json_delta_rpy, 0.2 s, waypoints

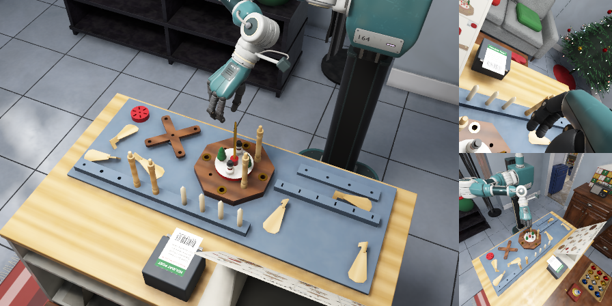R 496 -275 1062, 2 -5 -100, 92 -40 3, 33, tips 14 23 125, 24 70 125, 6 70 125, -10 40 66, -22 39 59. Base. Camera 1282 65 1948, -58 -25 -78, -40 92 1

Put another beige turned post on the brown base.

{"arm": {"position": {"x": 33.3, "y": -46.3, "z": -1.0}, "rotation": {"roll": 0.1, "pitch": 0.1, "yaw": 0.6}, "thumb": {"thumb_x": 0.2, "thumb_y": -0.2, "thumb_z": 0.0}, "index": {"index_x": 0.0, "index_y": -0.5, "index_z": 0.0}, "middle": {"middle_x": -0.1, "middle_y": 0.3, "middle_z": 0.0}, "ring": {"ring_x": 0.0, "ring_y": 0.4, "ring_z": -0.1}, "little": {"little_x": 0.6, "little_y": 0.1, "little_z": -0.1}}, "base": {"forward": -0.1, "left": 0.1, "turn_left": 0.0}}
